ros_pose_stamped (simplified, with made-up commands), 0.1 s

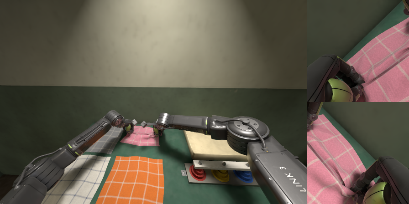R 627 6 814, 2 2 -100, 98 21 2, 0, tips 11 40 121, 21 47 125, 4 59 123, -13 51 122, -28 51 109. L 636 180 816, 1 -2 -100, -98 20 -2, 0, tips 16 -50 120, 22 -59 127, 4 -53 125, -12 -48 122, -28 -50 109. Base. Camera 113 4 1307, 90 3 -44, 4 -100 0
right_pose: {position: {x: 0.6270, y: 0.0061, z: 0.8137}, orientation: {x: -0.630, y: -0.776, z: -0.014, w: 0.000}}
right_gripper: {position: 0.0000}
right_thumb: {thumb_x: 0.0113, thumb_y: 0.0401, thumb_z: 0.1206}
right_index: {index_x: 0.0211, index_y: 0.0471, index_z: 0.1246}
right_middle: {middle_x: 0.0043, middle_y: 0.0593, middle_z: 0.1227}
right_ring: {ring_x: -0.0131, ring_y: 0.0512, ring_z: 0.1223}
right_little: {little_x: -0.0282, little_y: 0.0513, little_z: 0.1094}
left_pose: {position: {x: 0.6355, y: 0.1800, z: 0.8158}, orientation: {x: 0.634, y: -0.774, z: 0.013, w: 0.002}}
left_gripper: {position: 0.0000}
left_thumb: {thumb_x: 0.0161, thumb_y: -0.0503, thumb_z: 0.1199}
left_index: {index_x: 0.0219, index_y: -0.0585, index_z: 0.1269}
left_middle: {middle_x: 0.0042, middle_y: -0.0532, middle_z: 0.1248}
left_ring: {ring_x: -0.0121, ring_y: -0.0483, ring_z: 0.1220}
left_little: {little_x: -0.0279, little_y: -0.0499, little_z: 0.1093}
base: {forward: 0.0000, left: 0.0000, turn_left: 0.000}

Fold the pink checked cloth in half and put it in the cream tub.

right_pose: {position: {x: 0.6272, y: 0.0048, z: 0.8099}, orientation: {x: -0.631, y: -0.776, z: -0.011, w: 0.001}}
right_thumb: {thumb_x: 0.0194, thumb_y: 0.0676, thumb_z: 0.1065}
right_index: {index_x: 0.0183, index_y: 0.0261, index_z: 0.1133}
right_middle: {middle_x: 0.0044, middle_y: 0.0540, middle_z: 0.1204}
right_ring: {ring_x: -0.0127, ring_y: 0.0477, ring_z: 0.1214}
right_little: {little_x: -0.0271, little_y: 0.0495, little_z: 0.1094}
left_pose: {position: {x: 0.6346, y: 0.1820, z: 0.8102}, orientation: {x: 0.634, y: -0.773, z: 0.007, w: 0.004}}
left_thumb: {thumb_x: 0.0199, thumb_y: -0.0751, thumb_z: 0.1047}
left_index: {index_x: 0.0189, index_y: -0.0306, index_z: 0.1139}
left_middle: {middle_x: 0.0049, middle_y: -0.0431, middle_z: 0.1201}
left_ring: {ring_x: -0.0121, ring_y: -0.0475, ring_z: 0.1220}
left_little: {little_x: -0.0277, little_y: -0.0505, little_z: 0.1093}
